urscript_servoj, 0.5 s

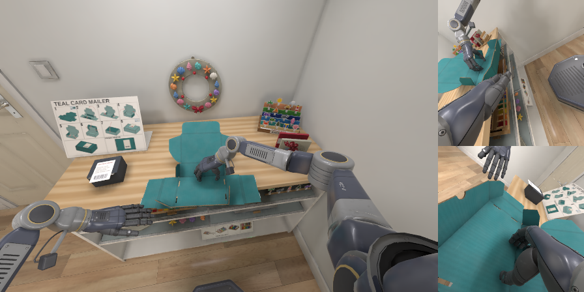R joints 26 74 -96 64 109 -51 -55, 547 -28 838, 1 3 -100, 16 99 3, 64, tips 12 7 124, 21 85 126, 4 86 125, -12 87 121, -27 89 109. L joints 93 55 -91 101 90 -82 -70, 355 291 846, 0 0 -100, -25 97 0, 29, tips 55 -104 74, 27 -143 97, 4 -153 102, -18 -145 97, -40 -123 85. Torso joints 563. Base. Camera 112 -11 1431, 74 -11 -67, -15 -99 0
servoj([0.4536, 1.2849, -1.6738, 1.1216, 1.8973, -0.8867, -0.9551]) # right
rq_move(86) # right
set_thumb([0.012, 0.007, 0.124]) # right
set_index([0.021, 0.085, 0.126]) # right
set_middle([0.004, 0.086, 0.125]) # right
set_ring([-0.012, 0.087, 0.121]) # right
set_little([-0.027, 0.089, 0.109]) # right
servoj([1.6203, 0.9634, -1.5851, 1.7664, 1.5711, -1.4312, -1.2141]) # left
rq_move(177) # left
set_thumb([0.055, -0.104, 0.074]) # left
set_index([0.027, -0.143, 0.097]) # left
set_middle([0.004, -0.153, 0.102]) # left
set_ring([-0.018, -0.145, 0.097]) # left
set_little([-0.040, -0.123, 0.085]) # left
set_torso([0.563])
set_base([0.000, 0.000, 0.0000])

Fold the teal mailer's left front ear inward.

servoj([0.4613, 1.2551, -1.6697, 1.1064, 1.9051, -0.8791, -0.9892]) # right
rq_move(84) # right
set_thumb([0.015, 0.007, 0.125]) # right
set_index([0.021, 0.086, 0.126]) # right
set_middle([0.004, 0.087, 0.125]) # right
set_ring([-0.012, 0.088, 0.122]) # right
set_little([-0.028, 0.090, 0.109]) # right
servoj([1.4091, 0.9825, -1.5414, 1.6962, 1.5447, -1.3812, -1.1177]) # left
rq_move(178) # left
set_ring([-0.017, -0.145, 0.097]) # left
set_torso([0.561])
set_base([0.000, 0.000, -0.0002])
